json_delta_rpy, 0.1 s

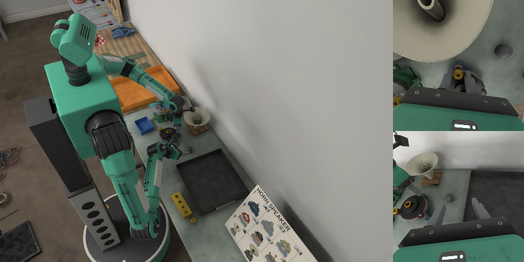R 422 -60 944, 74 20 -64, 26 -97 0, 66. L 493 150 873, -1 0 -100, -44 -90 0, 31. Base. Camera 32 -954 2183, 31 59 -75, 88 -47 0

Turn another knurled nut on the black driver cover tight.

{"left": {"position": {"x": 0.8, "y": -0.6, "z": 0.1}, "rotation": {"roll": 0.5, "pitch": -0.2, "yaw": 9.5}}}
